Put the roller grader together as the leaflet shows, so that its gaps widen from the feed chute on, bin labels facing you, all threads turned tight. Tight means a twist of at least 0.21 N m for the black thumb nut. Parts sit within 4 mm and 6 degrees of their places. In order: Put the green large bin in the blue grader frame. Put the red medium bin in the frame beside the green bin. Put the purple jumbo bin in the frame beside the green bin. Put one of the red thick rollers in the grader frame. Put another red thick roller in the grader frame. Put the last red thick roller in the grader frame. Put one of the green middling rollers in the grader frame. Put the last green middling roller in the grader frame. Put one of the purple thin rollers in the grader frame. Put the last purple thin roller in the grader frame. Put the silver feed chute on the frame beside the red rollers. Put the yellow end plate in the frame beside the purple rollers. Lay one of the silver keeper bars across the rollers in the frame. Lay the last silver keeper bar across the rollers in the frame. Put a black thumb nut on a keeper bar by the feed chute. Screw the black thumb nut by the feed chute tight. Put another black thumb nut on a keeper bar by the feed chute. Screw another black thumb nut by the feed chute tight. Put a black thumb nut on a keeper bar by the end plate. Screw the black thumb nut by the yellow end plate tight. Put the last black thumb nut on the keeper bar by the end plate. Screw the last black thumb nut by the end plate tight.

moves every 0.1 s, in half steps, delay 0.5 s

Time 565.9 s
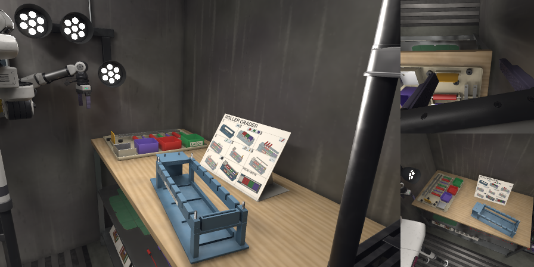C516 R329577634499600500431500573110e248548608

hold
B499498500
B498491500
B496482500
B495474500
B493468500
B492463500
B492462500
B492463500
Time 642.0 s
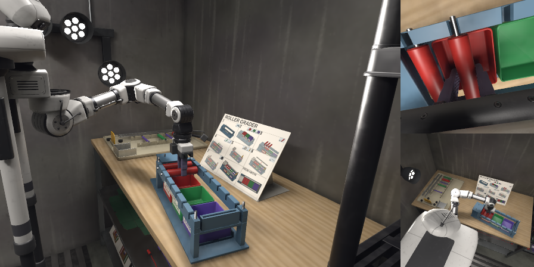C516 R485611481501600500538500407029e423539546

R499426512500502500500
R496436526500506500503
R493460550500514500500
R493482572500524500500
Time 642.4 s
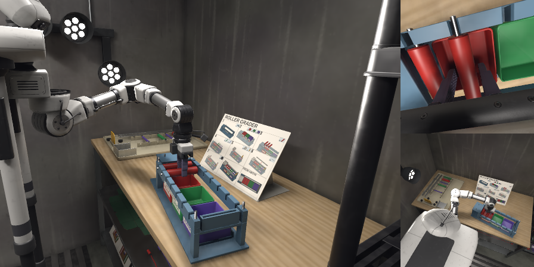C516 R485611481501600500538500407039e423538546

R490494591500530502500
R489498603500534502500
R488500611502536500500
R488500613502536500500
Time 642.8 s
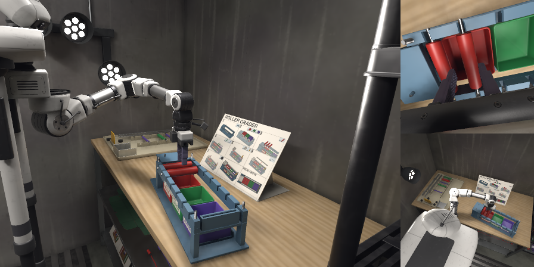C516 R484598485501600500535500406039e417533548

R488502613500536500500
R489502616500536500500
R488506613500536500500
R488508613502536500500
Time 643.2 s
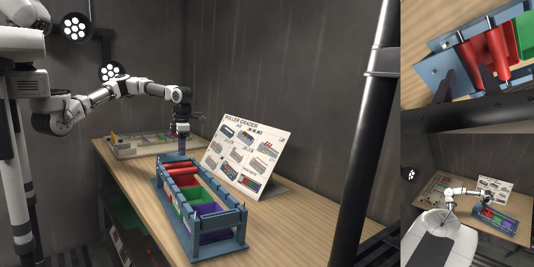C516 R482596504500600499513499401042e406536556

R488512613502536500500
R488514611502536500500
R488518611500536500500
R488522611500536500500
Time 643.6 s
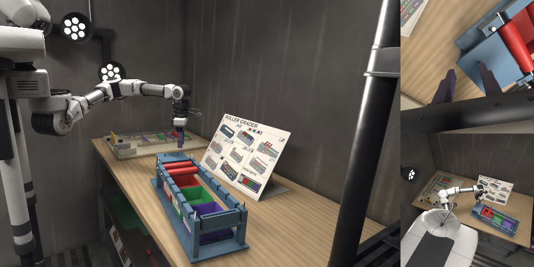C516 R480597528500600499487499401042e394540562

R488526611502536500500
R488526609502536500500
R488528607500536500500
R488532607500536500500
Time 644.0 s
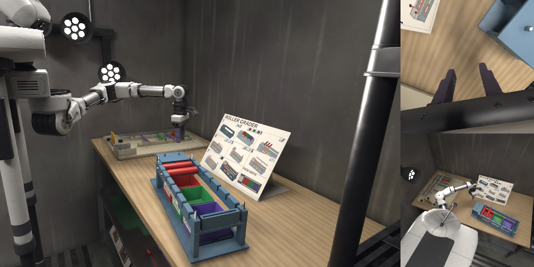C516 R478599552500600500462500408042e387544565

R490534608502536498500
R490534608502536498500
R488532607502536500500
R490534608500536500500
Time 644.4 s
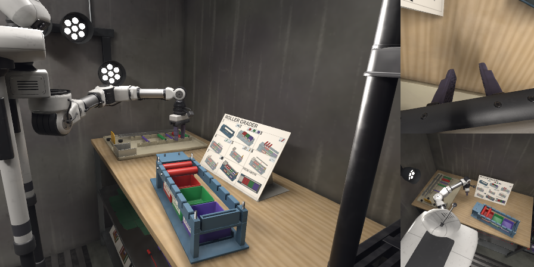C516 R475605575500600499439499421042e386549566

R492526584500528500500
R496514542502514500500
hold
hold
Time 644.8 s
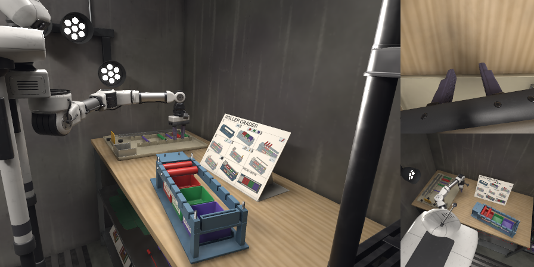C516 R473611598500600499421499439042e390554565

hold
hold
hold
R504498498
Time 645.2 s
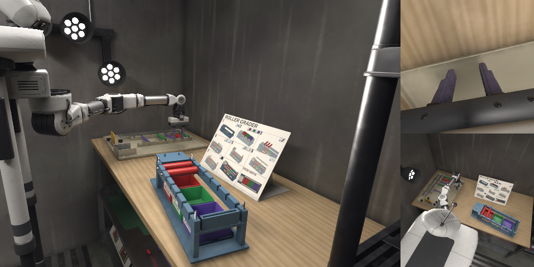C516 R471616612499600499412499452042e395557564

hold
R502500500
hold
hold
hold
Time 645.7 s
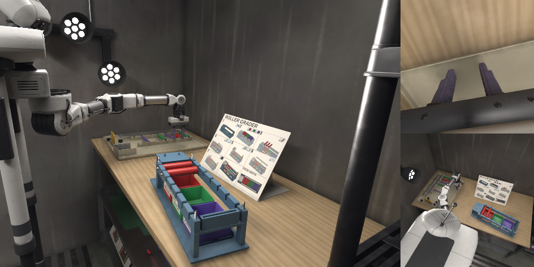C516 R471615612499600500412499452042e395557564

B502503500
B504508500
B508515500
B511522501
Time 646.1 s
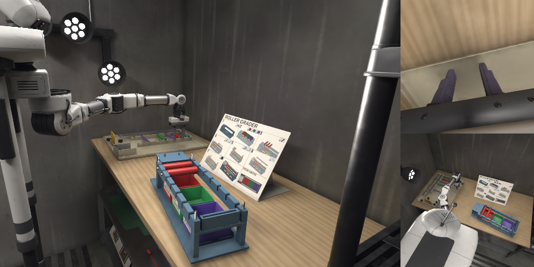C516 R472615612499600500412499452042e395557564

B514528501
B516532501
B518536501
B519539501
B520541501
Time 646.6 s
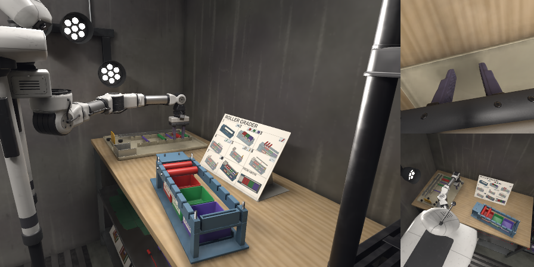C516 R472615616499600500412499452042e395557570

B521542502
B522543502
B521542501
B520540501
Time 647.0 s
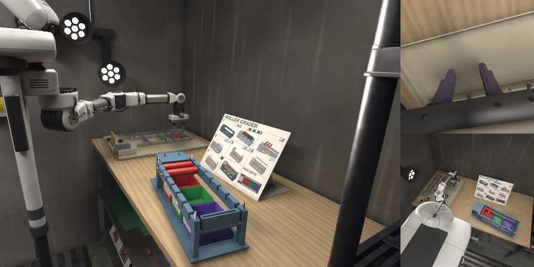C516 R470615632499600500412499452042e393557587

B519538501
B517534501
B515530501
B512524501
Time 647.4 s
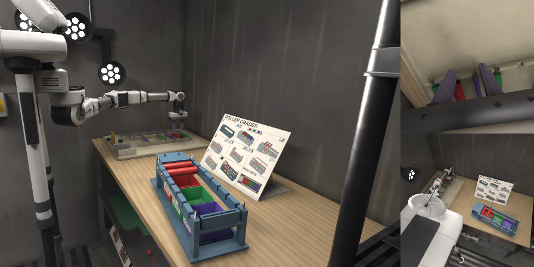C516 R467615653499600500412499452042e391557607

B510519501
B506512500
B503506500
hold
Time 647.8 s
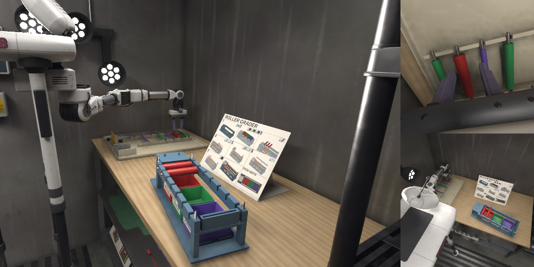C516 R466615671499600500413499451042e390557623

hold
hold
hold
hold
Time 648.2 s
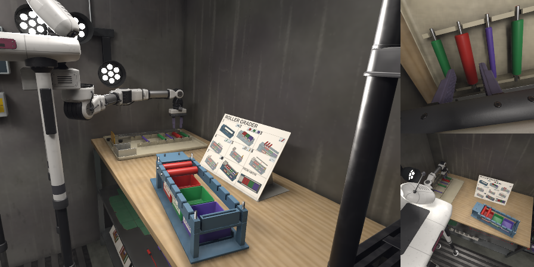C516 R465615679499600500413499451042e389557630

hold
R498522500
R498542502
R496550502
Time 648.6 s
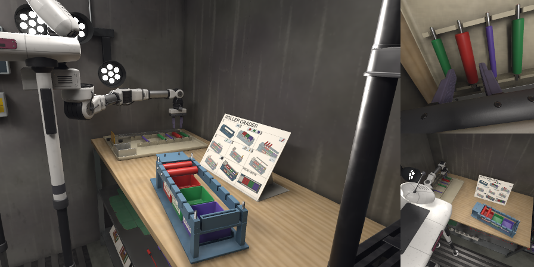C516 R465615679499600500413499451042e389557630

R498542502
R498536502500498498500
R500532500
R500534500500500500500
R500530500
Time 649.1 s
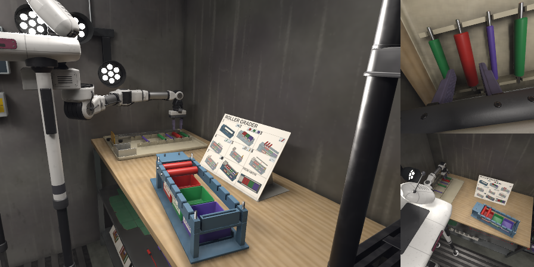C516 R464621679499600500413499451042e389560630

R500518500
R500506500
hold
R500500500500500500460
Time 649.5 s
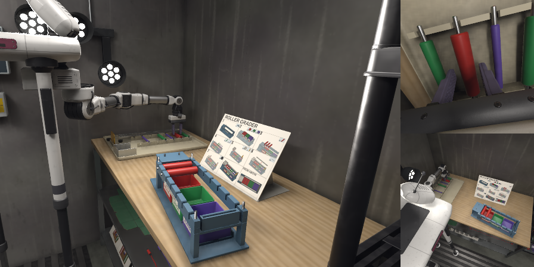C516 R464628679500600500413500451042e389564630

R500500500500500500460
R500500500500500500460
hold
hold
R500500500500500500470
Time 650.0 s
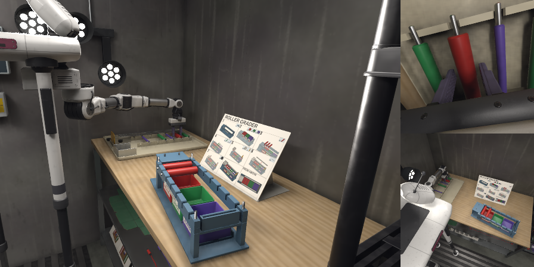C516 R464632679500600500413500451042e389565630

hold
hold
hold
hold
hold
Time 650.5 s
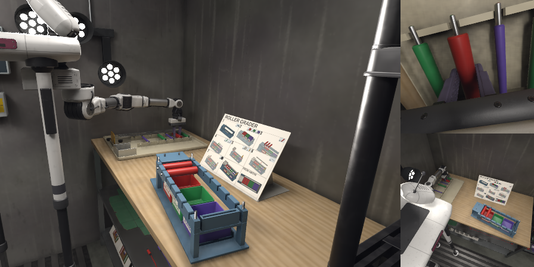C516 R464632679500600500413500451029e389565630

hold
hold
hold
R498500500
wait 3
R500462500
R502426498
R507404491
R516410477500496500500
R532416461500490500500
R545420444500482500500
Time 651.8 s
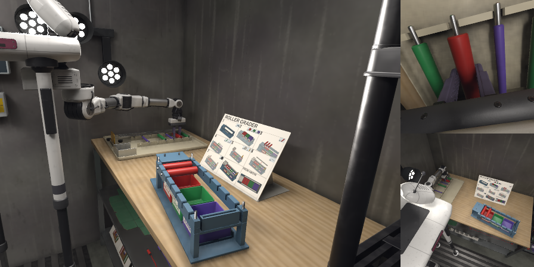C516 R464631679499600500413500451029e388564630

R552422434500480500500
R554424433500480500500
R555426431498482500500
R554426433500482500500
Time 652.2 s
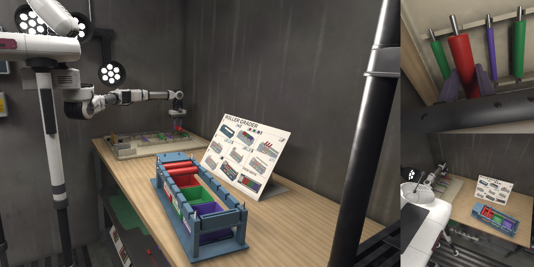C516 R466613676500600500414500449029e389554630

R553426430500482500500
R553428430500482500500
R551432426500482500500
R547436420500482502500
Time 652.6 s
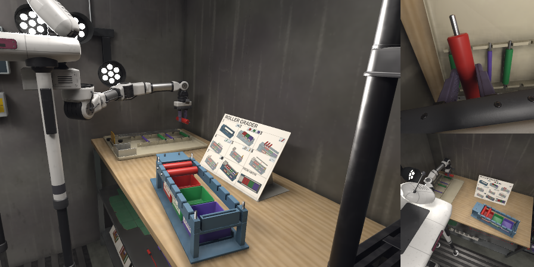C516 R477597663500600500422500437029e395546627

R542444411500482500500
R539452405498482500500
R531464398498480500500
R526472394500480500500
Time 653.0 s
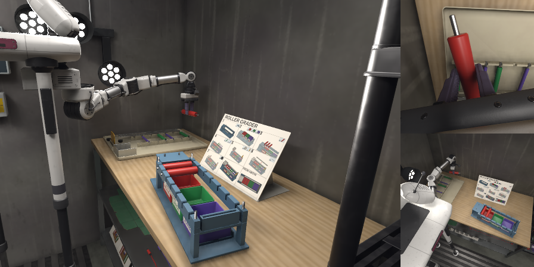C516 R488582648500600500431500427029e404538621

R518484389500478500500
R512492389500474500500
R506504388500474500500
R500514388500478500500
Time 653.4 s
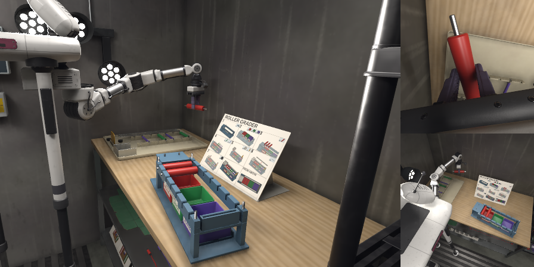C516 R497571629500600500442500419029e410532615

R496520389498480500500
R492522391498480500500
R492524391498482500500
R492524389500482502500
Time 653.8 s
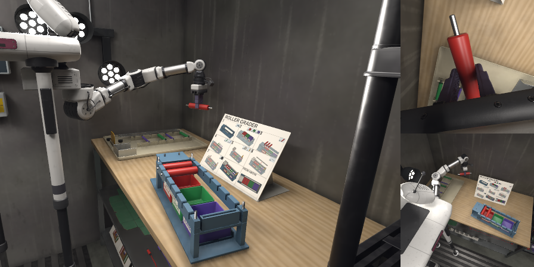C516 R500568606500600501457501410029e412529612

R494524389500482500500
R492524389500482500500
R492524391500480500500
R492524391498480500500
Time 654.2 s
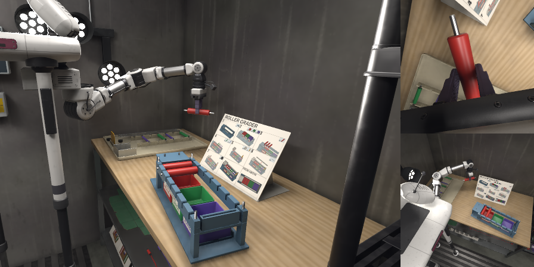C516 R499573583500600500471500404029e415529610

R492526389498482500500
R492526389500482500500
R492524389500482500500
R492524391500482500500e545510448
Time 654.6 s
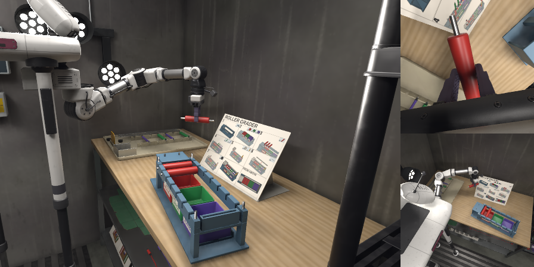C516 R497578559500600501483501401029e421528604

R492526391500482500500e551534448
R492526391498480500500e551536442
R492526389498480500500
R492524389500482500500
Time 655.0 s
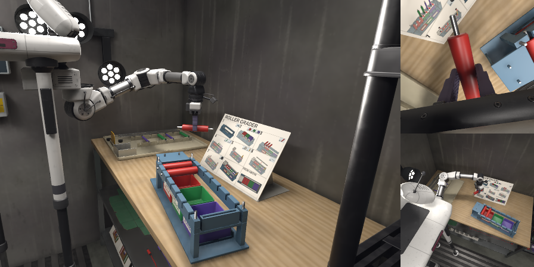C516 R495584536500600501497501400029e429527595

R492524389500482500500
R492526391500482500500
R492526391500482500500
R492526391500482500500
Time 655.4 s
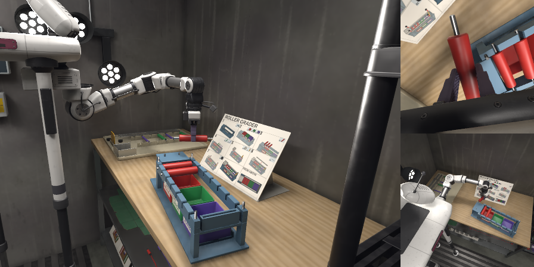C516 R494590513500600500511500401029e439533583

R492524389498482500500
R491522397498482500500
R494514435500488498500
R498506476
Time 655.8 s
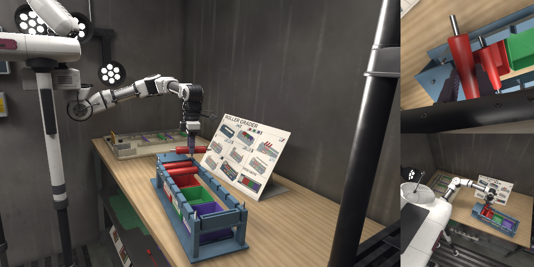C516 R492595490499600501524501403029e447535565

hold
hold
R500508500
R502518500
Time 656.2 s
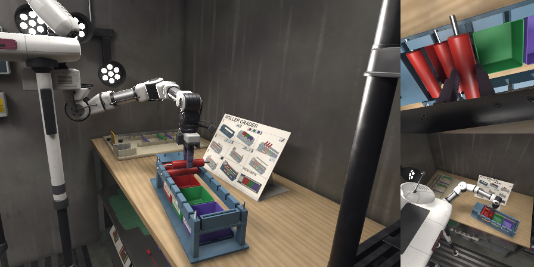C516 R490600468499600500537501407029e450538548

R502524500
R502520500500500498500
R500518500
R500516502
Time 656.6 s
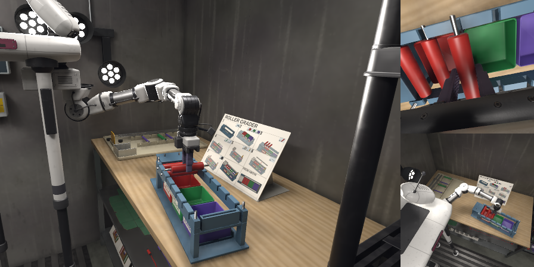C516 R490601467500600500538500407029e450538548

R500518502
R500516500
R500518500500500500500
R500516500
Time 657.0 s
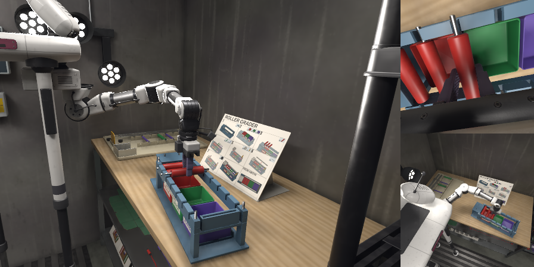C516 R491605467501600501537500407029e451540548

hold
R500502500
hold
hold
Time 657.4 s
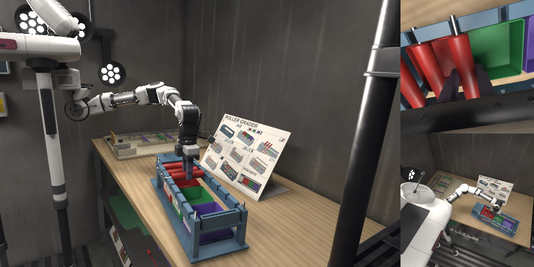C516 R491609467501600500538500407029e451542548

R500500500500500500510
hold
hold
hold
hold
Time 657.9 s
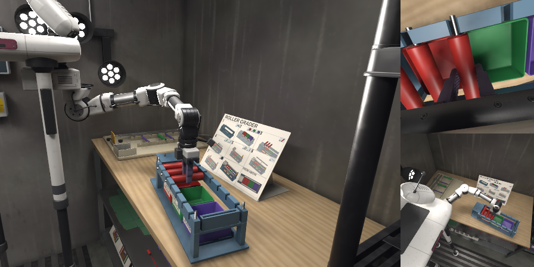C516 R491611467501600500538500407029e451542548

hold
R500480502
R500444502
R503424514500502500494
R507432533500506500500
R514454562500510500500
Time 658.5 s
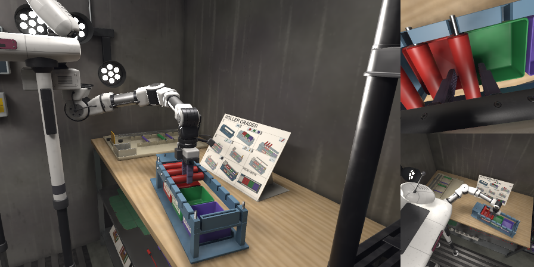C516 R491611467501600500538500407039e451542548

R518474584502516500500
R521486600502520500500
R522490606502520500500
R522492610502520500500
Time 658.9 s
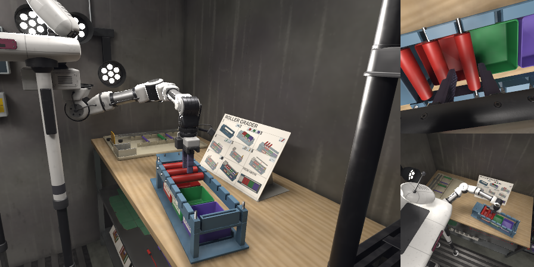C516 R491598470501600500536500407033e450536551

R522492610502520500500
R522490610502520500500
R524490611504520500500
R524492611504520500500
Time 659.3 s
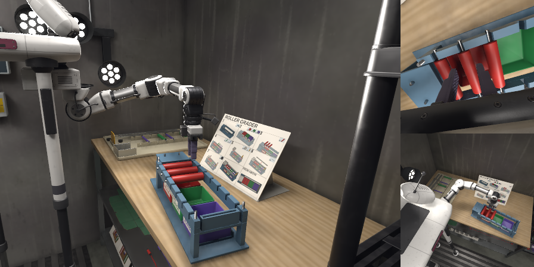C516 R496594490501600501524501403033e446534566

R524492611502520500500
R524490611502520500500
R522490610502520500500
R522490608504520500500
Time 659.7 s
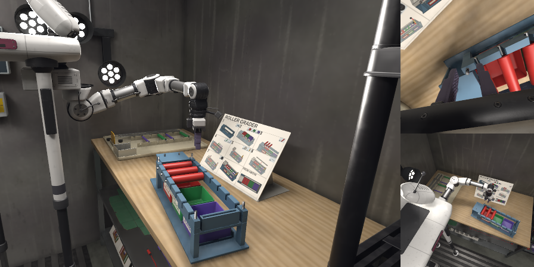C516 R500592513501600503509502400033e441534580

R520492610504520500500
R518494610502520500500
R514498612502520500500
R508500613502520500500
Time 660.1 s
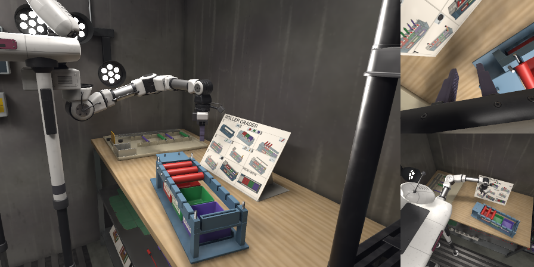C516 R505590536502600504494504400033e435534592

R502504613502520500500
R496506612502520498500
R492510612504520498500
R486514611504522498500
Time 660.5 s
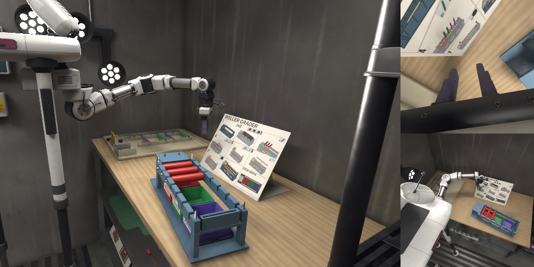C516 R509589559502600505479505402033e429535600

R482516609502522498500
R476518608502520498500
R472522606502520498500
R466526603502520498500
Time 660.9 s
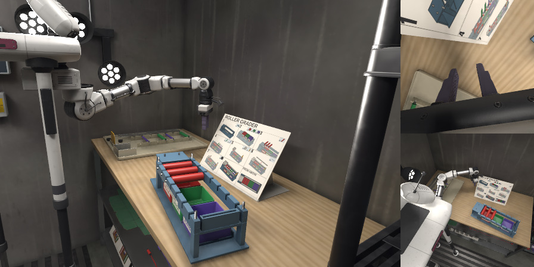C516 R509590583503600506465507406033e421537608

R464528603502520498500
R460528603502520498500
R461528601502520498500
R461528601502520500500
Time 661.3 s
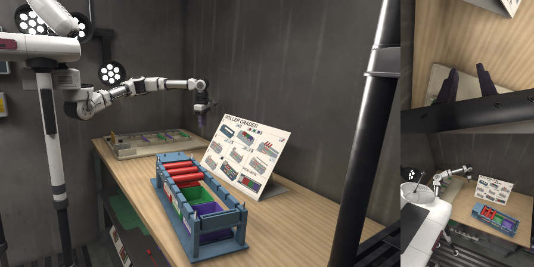C516 R504594606505600507451509413033e412540616

R463528601502520500500
R461528601502520498500
R461528601502520498500
R461530601502520498500
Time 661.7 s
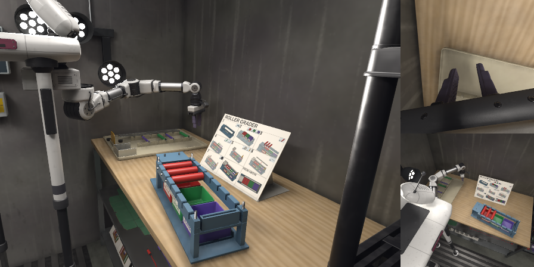C516 R496600627507599507439510421033e402544624

R461530601502520498500
R461530601502520498500
R461528601502518498500
R461528599502520498500
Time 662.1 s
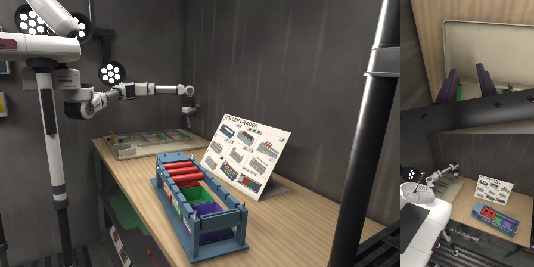C516 R488606648509599507428511432033e394549628

R461530599502520498500
R469524577502516498500
R484512539
hold
